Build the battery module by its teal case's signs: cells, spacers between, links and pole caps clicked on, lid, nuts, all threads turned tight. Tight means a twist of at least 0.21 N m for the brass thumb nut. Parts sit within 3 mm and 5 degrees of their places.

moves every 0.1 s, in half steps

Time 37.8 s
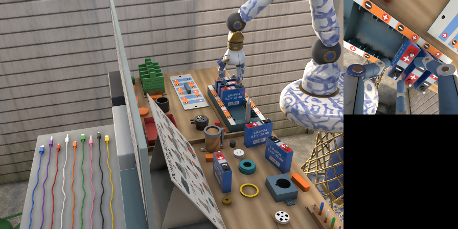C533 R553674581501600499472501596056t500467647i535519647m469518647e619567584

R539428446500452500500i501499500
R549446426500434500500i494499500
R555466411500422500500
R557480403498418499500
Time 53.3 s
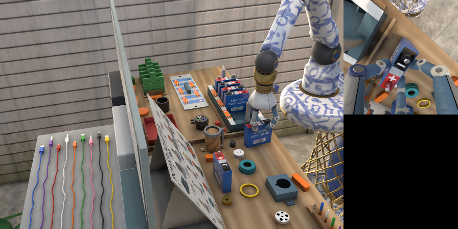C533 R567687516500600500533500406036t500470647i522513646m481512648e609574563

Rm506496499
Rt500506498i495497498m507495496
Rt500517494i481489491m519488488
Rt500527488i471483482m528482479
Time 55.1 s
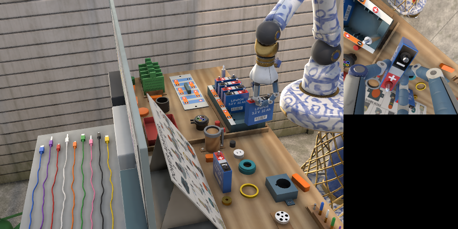C533 R567660519500600500530500405018t500472646i508510641m497510642e621568571

R484388557500506500500
R479416584501506498500m519480481
R473450603503506499500
R471492613502508501500
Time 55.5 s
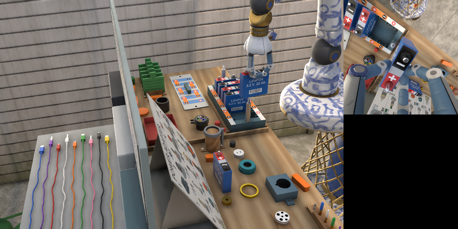C533 R563643535500600500526500403018t500472646i508510641m497510642e630565577

R472530614502506501500
R476568598504506500500
R482592574504506500500
R489602546502506501500
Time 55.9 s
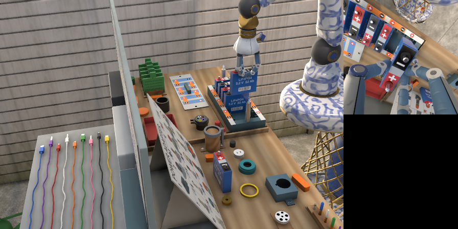C533 R558655555500600501522501402018t500472646i508510641m497510642e629565580

R497598528502506501500
R500578513
R500550504502502501500
R500524500m518479481
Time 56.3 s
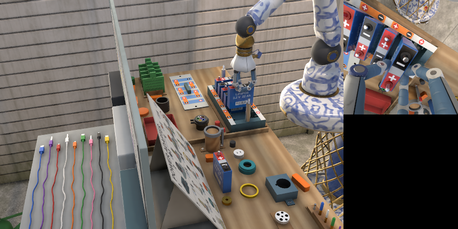C533 R557673559500600502519502402018t500472646i508510641m497510642e622567579

hold
hold
hold
R502498501500502500500
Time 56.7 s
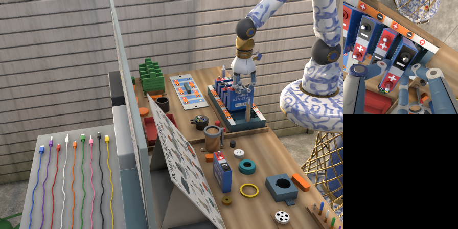C533 R557674559499600502519502402018t500472646i508510641m497510642e621567579

R500502500
R500504500500502500500
R500506500
R500508500501502498500
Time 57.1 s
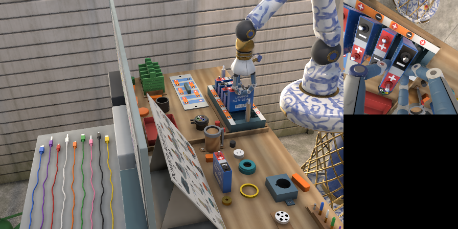C533 R557676559500600502517502402018t500472646i508510641m497510642e620567579

R500508500
R500506500
R502506501
R502506501m518478480
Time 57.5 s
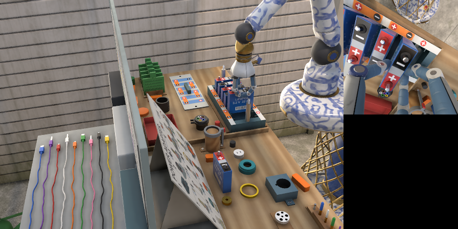C533 R557678559501600502517502401018t500472646i508510641m497510642e619568578

R500506500
R500506500
R500506500
R501506498
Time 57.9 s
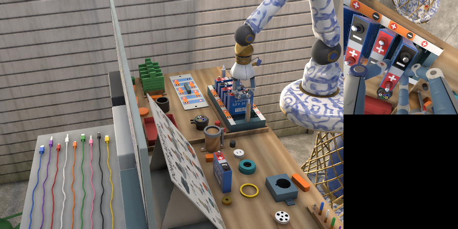C533 R557680559500600502517502401018t500472646i508510641m497510642e617568578

R501506498502500501500
R501506498
R501506498502500501500
R500506500502500501500
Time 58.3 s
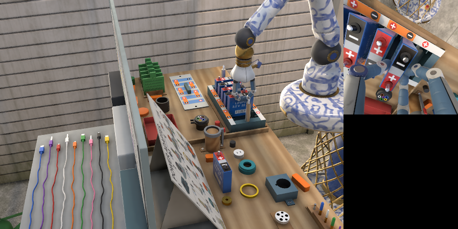C533 R557682558500600503517503401018t500472646i508510641m497510642e616568577

R502506501
R503506499502500501500
R501506498
R499506497502500501500
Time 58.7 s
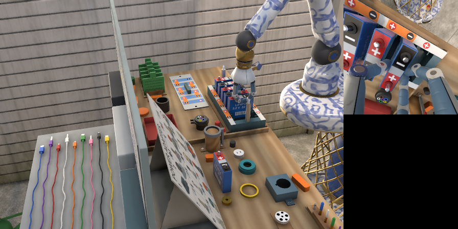C533 R557684558499600504517504402018t500472646i508510641m497510642e615569577

R500506500503500499500
hold
R500498500
hold
Rm518477480
hold
R503500499t500515494i490492493m511490491
